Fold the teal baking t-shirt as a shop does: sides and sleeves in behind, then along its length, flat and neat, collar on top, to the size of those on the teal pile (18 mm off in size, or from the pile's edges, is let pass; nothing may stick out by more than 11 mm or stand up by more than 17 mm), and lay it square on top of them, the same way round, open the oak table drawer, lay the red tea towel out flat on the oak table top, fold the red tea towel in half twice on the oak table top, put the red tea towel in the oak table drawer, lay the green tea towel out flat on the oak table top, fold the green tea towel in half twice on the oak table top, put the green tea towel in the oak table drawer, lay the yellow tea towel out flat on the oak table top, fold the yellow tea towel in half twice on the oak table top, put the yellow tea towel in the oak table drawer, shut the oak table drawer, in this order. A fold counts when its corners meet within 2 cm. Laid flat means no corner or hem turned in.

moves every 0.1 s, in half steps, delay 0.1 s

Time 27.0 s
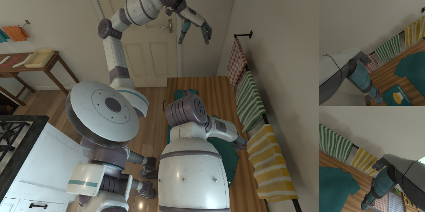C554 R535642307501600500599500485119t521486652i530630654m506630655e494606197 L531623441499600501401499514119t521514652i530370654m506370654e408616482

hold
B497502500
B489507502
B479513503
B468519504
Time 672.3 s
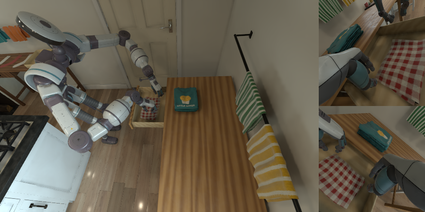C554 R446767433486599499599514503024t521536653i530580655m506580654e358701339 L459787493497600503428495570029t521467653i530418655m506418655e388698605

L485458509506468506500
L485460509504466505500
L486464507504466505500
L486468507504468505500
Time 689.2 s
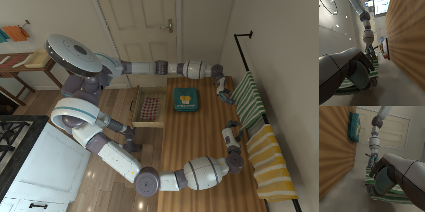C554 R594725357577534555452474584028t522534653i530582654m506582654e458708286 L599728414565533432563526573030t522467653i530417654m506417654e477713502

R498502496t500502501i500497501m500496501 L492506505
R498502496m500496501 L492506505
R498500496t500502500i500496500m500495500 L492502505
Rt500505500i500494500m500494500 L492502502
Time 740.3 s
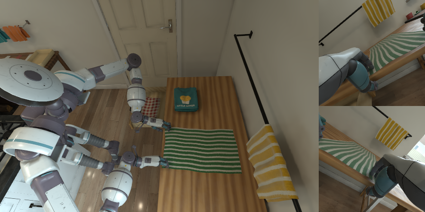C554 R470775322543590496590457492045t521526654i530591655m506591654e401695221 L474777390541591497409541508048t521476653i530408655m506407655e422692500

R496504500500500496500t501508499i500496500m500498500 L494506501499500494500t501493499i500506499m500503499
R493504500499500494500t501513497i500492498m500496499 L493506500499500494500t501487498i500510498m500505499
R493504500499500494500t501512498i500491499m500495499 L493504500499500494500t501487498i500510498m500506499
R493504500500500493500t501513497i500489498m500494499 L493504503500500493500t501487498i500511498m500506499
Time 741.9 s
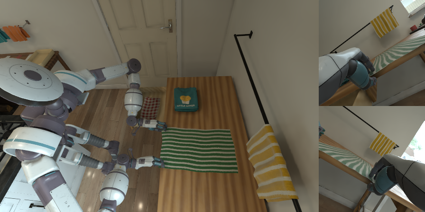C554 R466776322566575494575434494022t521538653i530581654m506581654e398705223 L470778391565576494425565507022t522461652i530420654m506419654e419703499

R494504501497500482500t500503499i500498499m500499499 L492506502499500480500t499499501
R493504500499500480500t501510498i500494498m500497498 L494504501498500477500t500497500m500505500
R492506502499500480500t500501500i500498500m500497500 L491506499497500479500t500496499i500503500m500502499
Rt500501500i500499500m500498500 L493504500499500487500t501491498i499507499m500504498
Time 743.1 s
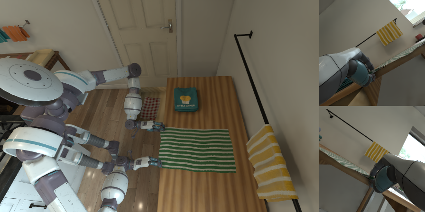C554 R465775323579561493561421495000t522553649i530572653m506574654e397711226 L468778391579560493440580506003t522448650i530424654m506425654e418709495

Rt500499501i499497500 Lt500498500i499506499
Rt500498501i499498500m500498500 Lt500502501i500503499m500501500
Rt500496501i500499500 Lt500503501
Rt500496501 Lt500503501i500502500
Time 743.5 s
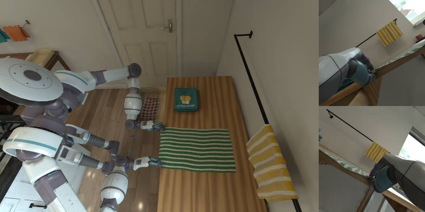C554 R465775323579561493560421495002t522551651i529573654m505574654e397711226 L468778391580560493440580506003t522449651i529425654m505426654e418710495

Rt500496501i500499500 Li500501500
Rt500497501i500499500m500499500 Lt500503501
Rt500497501i500501500 Lt500503501m500501500
Li500501500
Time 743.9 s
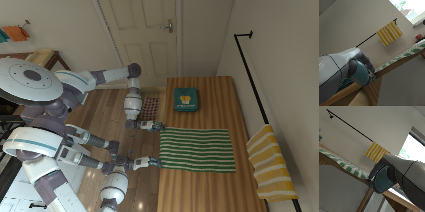C554 R464775323579561493561421495006t522547652i530573654m505574654e397711226 L468778391580560493440580506006t522451652i530425654m505425654e418710495

R503504499500500500500t500501500i500498499 L500504500500500500500t500499500i500502500m500502500
R500502500500500496500t500508498i500494499m501496499 L499502502500500496500t500493498i500505499m501504499
R497498501500500493500t501514496i500490497m501494498 L497500501500500493500t501492498i500506498e490514501
R496496500500500493500t501514496i500490497m501494498 L497498501500500493500t501493498i500506498m500505499
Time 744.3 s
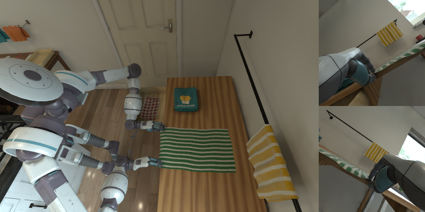C554 R464775323581558493558419495000t522551651i530571654m506572654e397712227 L468778391581558493443582506003t522449652i530426654m506427654e417711495

R496496500499500494500t501510496i499491497m500494498e492512502 L494496501499500494500t501494498i500507498m500504499
R497496501t501510496 L496496502t501493497
R498498499i499491497 L497496501t500493497i499508498m500502499
R498496499i500491497m500497499 L497496501t501492497m500502499
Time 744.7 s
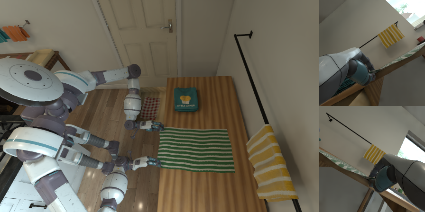C554 R464774323582556493556417496000t522552651i529570653m506569653e396713227 L467777391583556492445583505000t522447651i530427654m506430653e416712496

R497496501 L497496501501500498500t501492497i500509497m500502499
R497494501t502510496 L497494501t501491497i500509497m500503499
R497492501501502498500i500491497m500498499 L497494501t501490496
L498496499t501489496i499510496
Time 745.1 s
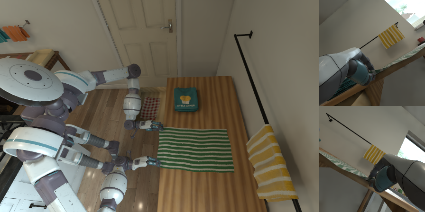C554 R463773323583556493556417495000t522552650i530570653m506567652e396713226 L466775391583555492445583506000t522447651i530428654m506432653e416712496

R500498500500500500500
hold
Rt501511497 Li500510497
L500500500
Ri499490497
Rt501511496m500498500 Lm500503499
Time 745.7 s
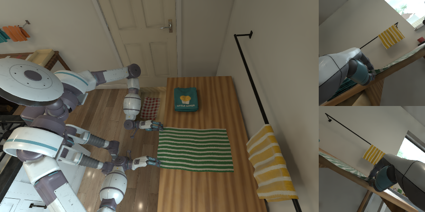C554 R463772323583556493556417495000t522553651i530570654m506567652e395713226 L466775391583555492445583506000t522446651i530428654m506432653e416712496

Ri499489496 Lt501489496
Ri500488496m500497500 L500498500499500502500
R500496500501500506500t502512496 L500494500500500507500
R500490500501500513500 L500490500501500513500i500510496
R500482500501500517500m501497499 L500484500502500516500
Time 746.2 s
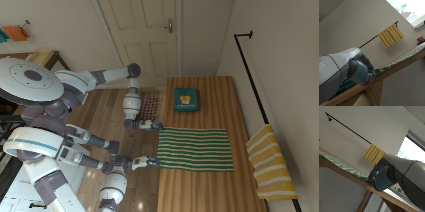C554 R463772323581558493558419495000t522553651i530569654m506565653e395713226 L467774391581558492442582506000t522446651i530428654m506432653e416711497

R500478500501500520500t501513495i499488496e503468485 L502480501501500520500e502470516
R503476499502500523500 L502476501502500523500e504464517
R503476499502500523500 L502474501502500523500t501489496e502464516
R502474501502500523500t501514495i499488495m500497498 L502474501502500523500e500466514
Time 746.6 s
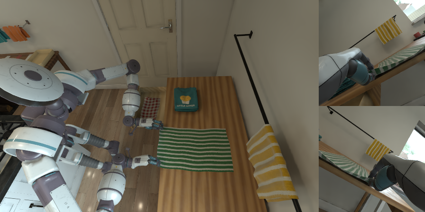C554 R463768323571570493570429494000t522553652i530569655m507565653e396706222 L466771391572569494431572507000t522446651i530428654m506432653e416705500

R503472499502500523500 L502474501502500523500e502462516
R503472499502500523500 L501472498502500523500
R503470499500500522500i499487495 L503470499502500523500
R503472499502498523500 L503470499502500523500
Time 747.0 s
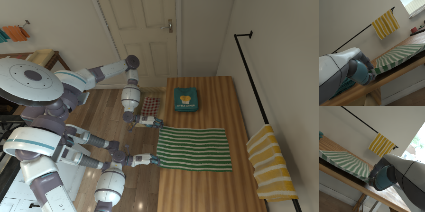C554 R463763323559581494581441493000t522553652i530570655m506565653e396699219 L466765391559580495420559507000t522446651i530428654m506432653e416697503

R504468498503500521500 L504468500502500523500
R503468499502500523500e507458493 L503468499502500523500
R504466500502500523500e510456495 L504466500503500521500
R506464502502500523500e509456494 L504464500502500523500
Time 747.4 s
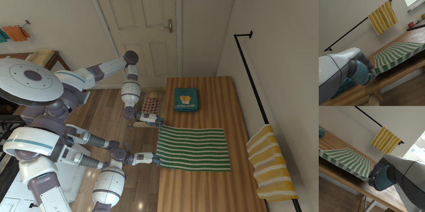C554 R463756323545589496589455492000t522553652i530570655m506565653e396691217 L466759391545589496411545508000t522446651i530428654m506432653e417690506

R506464499502500523500e506458494 L506462499502500523500
R506460499500500522500e508456495 L504460498502500523500
R506460499500500522500 L504460498502500523500
R507458500502500523500 L504458500502500523500e508450503
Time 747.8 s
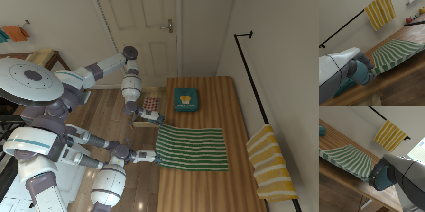C554 R464748323528596497596472492000t522554652i530570655m506565653e398680215 L467750391528596498404528509000t522446651i530428654m506432653e418678507

R507458500502500523500 L506458502502500523500
R507454500502500523500 L507452500502500523500
R507448500502500523500e507452500 L506448499502500523500
R508440498502500523500e507446500 L506440499502500523500
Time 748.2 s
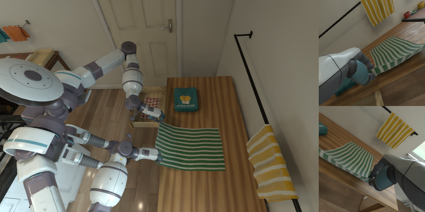C554 R464740323513599499599487491000t522554652i530570655m506565653e399674215 L467742391514599499401514509000t522446651i530428654m506432653e419671507

R508432498502500523500e508448503 L507432500502500523500
R510430499502500523500e508452503 L507428500502500523500
R513430499500500522500e512454510 L510428499503500521500
R513438499500500522500e512460510 L511438498502500523500
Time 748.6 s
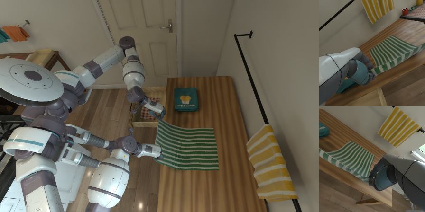C554 R465725323497600501600503491000t522554652i530570655m506565653e400663215 L468727391497600501400497509000t522446651i530428654m506432653e421661507

R516452498501500520500 L516452498501500520500
R523472498501500517500 L521472497502500516500
R533484497501500510500 L531484496501500510500
R544494498 L543492497e514492485
